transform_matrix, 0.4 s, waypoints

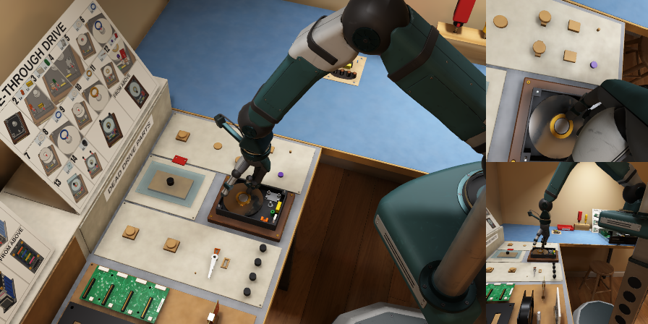R 383 381 76, -20 57 -80, 27 -75 -60, 51, tips 15 1 124, 16 91 126, 6 43 74. Base. Camera -340 606 1145, 59 -19 -79, -31 -95 0
matrix: 0.941 0.273 -0.202 0.383 0.340 -0.749 0.569 0.381 0.004 -0.604 -0.797 0.076; gripper: 0.051; thumb: 0.015 0.001 0.124; index: 0.016 0.091 0.126; middle: 0.006 0.043 0.074
base: 0.000 0.000 0.000

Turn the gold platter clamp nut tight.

matrix: 0.887 -0.370 0.278 0.391 -0.462 -0.708 0.534 0.378 -0.001 -0.601 -0.799 0.072; thumb: 0.016 0.002 0.124; index: 0.014 0.092 0.125
base: 0.000 0.000 0.001
